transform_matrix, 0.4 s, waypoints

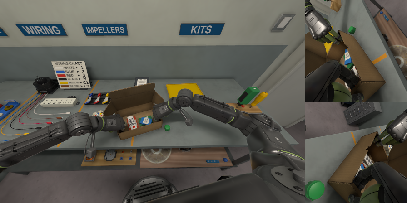R 440 -129 65, 43 -6 -90, -13 98 -12, 5, tips 16 37 123, 24 58 125, 6 57 124, -10 43 55, -22 42 50. L 410 109 66, 37 12 -92, -14 99 7, 5, tips 15 -37 124, 24 -57 126, 6 -58 125, -10 -42 56, -22 -42 51. Base. Head -12 46. Camera 101 -17 568, 68 -14 -72, -21 -98 0
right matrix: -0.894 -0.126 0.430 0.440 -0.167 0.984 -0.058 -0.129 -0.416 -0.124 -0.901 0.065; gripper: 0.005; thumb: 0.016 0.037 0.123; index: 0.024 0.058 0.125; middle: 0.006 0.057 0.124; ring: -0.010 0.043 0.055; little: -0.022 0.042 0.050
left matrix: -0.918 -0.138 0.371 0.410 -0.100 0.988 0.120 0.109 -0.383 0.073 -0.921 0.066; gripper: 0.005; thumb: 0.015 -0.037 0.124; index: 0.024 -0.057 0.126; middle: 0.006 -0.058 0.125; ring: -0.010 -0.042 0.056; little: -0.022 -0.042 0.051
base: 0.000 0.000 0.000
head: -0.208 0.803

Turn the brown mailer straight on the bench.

right matrix: -0.910 0.034 0.412 0.396 -0.022 0.991 -0.131 -0.123 -0.413 -0.128 -0.902 0.066; gripper: 0.000; thumb: 0.017 0.049 0.119; index: 0.023 0.050 0.122; middle: 0.006 0.052 0.122; ring: -0.010 0.044 0.055
left matrix: -0.923 0.023 0.385 0.405 0.048 0.997 0.057 0.118 -0.382 0.071 -0.921 0.066; gripper: 0.000; thumb: 0.016 -0.052 0.119; index: 0.022 -0.047 0.123; middle: 0.005 -0.051 0.122; ring: -0.011 -0.042 0.056; little: -0.021 -0.041 0.052
